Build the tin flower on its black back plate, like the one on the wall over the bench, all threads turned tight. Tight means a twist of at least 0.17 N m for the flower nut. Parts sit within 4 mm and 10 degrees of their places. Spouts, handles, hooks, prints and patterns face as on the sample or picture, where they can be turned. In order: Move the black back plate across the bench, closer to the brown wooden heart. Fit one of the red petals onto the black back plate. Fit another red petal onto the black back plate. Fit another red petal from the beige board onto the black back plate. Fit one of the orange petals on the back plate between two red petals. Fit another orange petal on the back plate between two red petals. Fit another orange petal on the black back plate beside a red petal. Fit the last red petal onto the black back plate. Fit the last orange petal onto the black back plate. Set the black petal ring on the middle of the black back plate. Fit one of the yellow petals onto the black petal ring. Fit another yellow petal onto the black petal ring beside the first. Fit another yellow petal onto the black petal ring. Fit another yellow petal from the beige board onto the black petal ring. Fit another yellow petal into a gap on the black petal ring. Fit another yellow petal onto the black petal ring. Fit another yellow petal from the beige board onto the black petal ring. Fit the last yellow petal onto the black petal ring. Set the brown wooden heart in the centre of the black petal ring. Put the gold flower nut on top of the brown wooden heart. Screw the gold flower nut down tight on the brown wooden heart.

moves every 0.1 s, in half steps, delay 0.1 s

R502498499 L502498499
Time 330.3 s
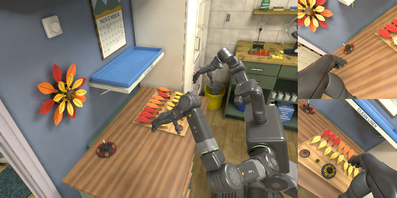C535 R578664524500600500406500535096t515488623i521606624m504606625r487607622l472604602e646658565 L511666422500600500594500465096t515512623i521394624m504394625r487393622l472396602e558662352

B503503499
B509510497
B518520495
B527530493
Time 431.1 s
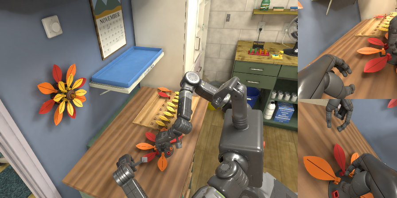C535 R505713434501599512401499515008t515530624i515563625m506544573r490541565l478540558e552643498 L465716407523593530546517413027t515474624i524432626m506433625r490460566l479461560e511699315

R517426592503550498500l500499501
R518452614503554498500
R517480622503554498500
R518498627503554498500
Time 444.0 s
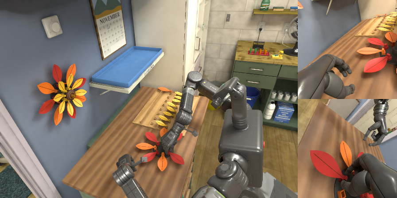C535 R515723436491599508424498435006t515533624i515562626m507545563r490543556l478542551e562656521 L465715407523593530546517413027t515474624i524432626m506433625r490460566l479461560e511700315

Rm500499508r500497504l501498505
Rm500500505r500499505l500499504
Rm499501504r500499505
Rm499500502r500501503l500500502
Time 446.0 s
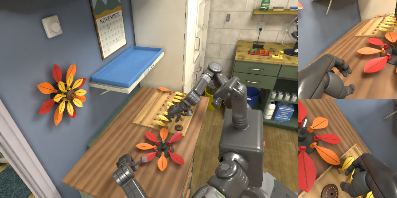C535 R527711491500599514402498519008t515530624i515563625m506544574r490540566l478539560e599652542 L465715407523593530546517413027t515474624i524432626m506433625r490460566l479461560e511699315

R517500615503558498500e540512513
R513498618503558498500e533514510
R510498620503558498500e522512506
R509500618503556498500e516510505
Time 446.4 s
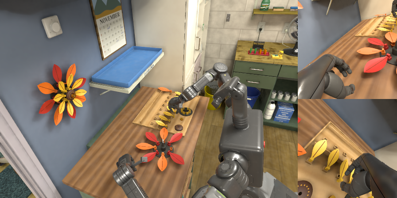C535 R530711515507599513418498557008t515530624i515563625m506544574r490540566l478539560e609655544 L465715407523593530546517413027t515474624i524432626m506433625r490460566l479461560e511699315

R505498616503556498500e508506504
R503498618503558498500e496502501
R502498619503558498500
R501500617502556499500
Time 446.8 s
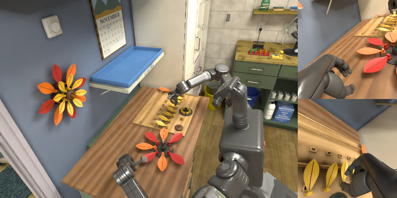C535 R532711539514599510448499585008t515530624i515563625m506544574r490540566l478539560e611657545 L465715407523593530546517413027t515474624i524432626m506433625r490460566l479461560e511699315

R499500618502556499500
R498498617502556499500e460496493
R498498617502558499500
R498498617502556499500
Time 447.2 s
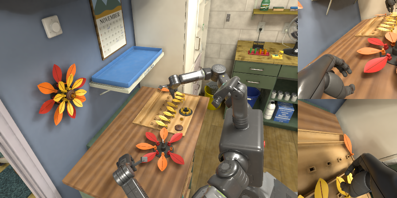C535 R532711564518598503486500599008t515530624i515563625m506544574r490540566l478539560e606657545 L465715408523593530546517413027t515474624i524432626m506433625r490460566l479461560e511699315

R499502616502556499500
R499504608502550499500
R498508597502538499500
R498512577502524499500
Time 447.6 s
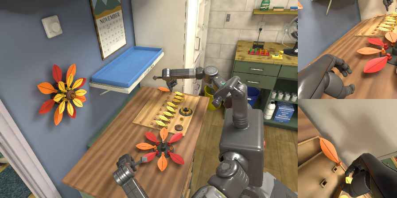C535 R532712587519598495526500597008t515530624i515563625m506544574r490540566l478539560e593659542 L465715408523593530546517413027t515474624i524432626m506433625r490460566l479461560e511699315

R498516551503512500500
R498516527
hold
hold
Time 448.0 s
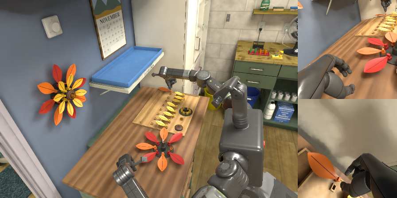C535 R532715599519598493537499593008t515530624i515563625m506544574r490540566l478539560e582664538 L465715407523593530546517413027t515474624i524432626m506433625r490460566l479461560e511699315

R502498499
R502498499500500500500
R502498499
hold
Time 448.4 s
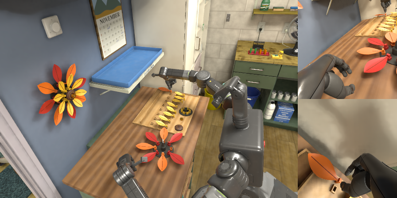C535 R531716600519598494537499593008t515530624i515563625m506544574r490540566l478539560e582665538 L465715407523593530546517413027t515474624i524432626m506433625r490460566l479461560e511699315

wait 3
R502496496
hold
hold
R502498499
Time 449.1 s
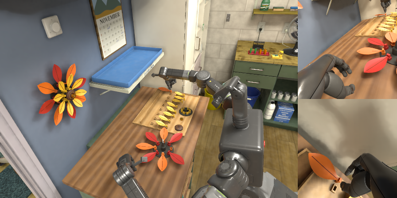C535 R531716599519598494537499593008t515530624i515563625m506544574r490540566l478539560e582665538 L465715407523593530546517413027t515474624i524432626m506433625r490460566l479461560e511699315

hold
R502500499
R502506499
R503514498500502497500
R503522498
R503524498500502497500
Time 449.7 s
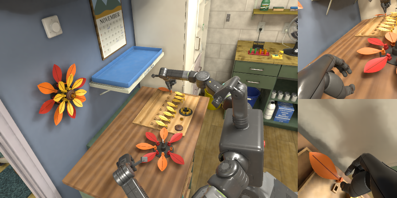C535 R531718599520598494537498593008t515530624i515563625m506544574r490540566l478539560e581665538 L465715407523593530546517413027t515474624i524432626m506433625r490460566l479461560e511699315

R502520499
R502512499e495502496
R502506499
hold
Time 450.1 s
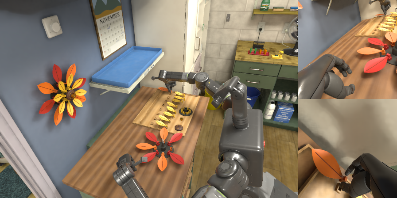C535 R532722599521598494538498593008t515530624i515563625m506544574r490540566l478539560e580667538 L465715408523593530546517413027t515474624i524432626m506433625r490460566l479461560e511699315

hold
Rt500502500i500499500
R503498498t500505500i500496500
Rt500505500
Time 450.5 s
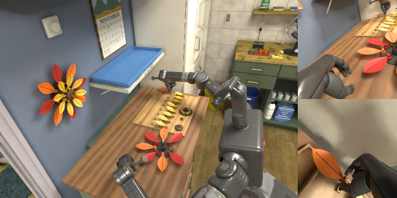C535 R531722599520598494538498593007t515531624i515563625m506544574r490540566l478539560e580667538 L465715407523593530546517413027t515474624i524432626m506433625r490460566l479461560e511699315

Rt500505500i501496500
Rt500505500i501496500
Rt500501500i500499500
Rt500505498i500495498m500500499r500500499l501501499
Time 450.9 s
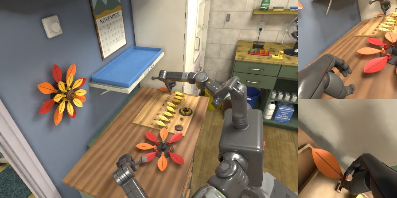C535 R531722599520598494538498593001t515536625i516559626m506544574r490540566l478539560e581667538 L465715407523593530546517413027t515474624i524432626m506433625r490460566l479461560e511699315

R502498499t501510496i502489496m500500497r500500497l501500497
Rt501514495i502487495l501500497
Rm500500497r500500497l501500497
Ri502487495m500500497r500500497l501500497
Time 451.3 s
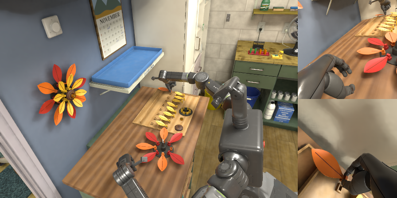C535 R531722599520598494538498593000t515537624i516558625m506544572r490540564l479539557e580667538 L465715407523593530546517413027t515474624i524432626m506433625r490460566l479461560e511699315

Rm500500497r500500497
Rm500500497r500500497l500500498
hold
R502490499i502488496m500500497r500501497l500501498
R502474499
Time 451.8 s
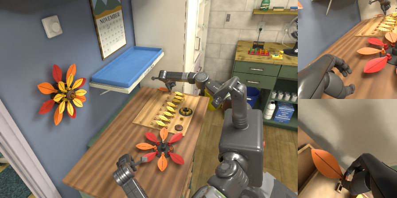C535 R531722599520598494538498593000t515537624i516558625m507544568r490540560l479539554e580667538 L465715407523593530546517413027t515474624i524432626m506433625r490460566l479461560e511699315

R500456487501496502500m500500497r500501498l500501498
R501446464501488502500
R498448441500474500500t502513495m500501497r500501499l500501499
R497460422500456500500e570462520
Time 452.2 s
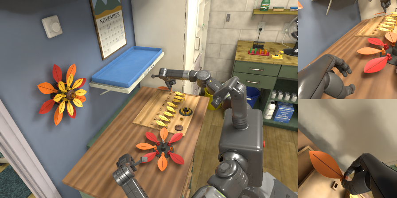C535 R531715596520598495534498594000t515537624i516558625m507544565r490541557l479540552e584663539 L465715408523593530546517413027t515474624i524432626m506433625r490460566l479461560e511699315

R495474411498446501500e576472521
R496484408498442501500t502513496i502487495r499501499l500501500e569484516
R495492406498440501500e560492513
R493494408498440501500
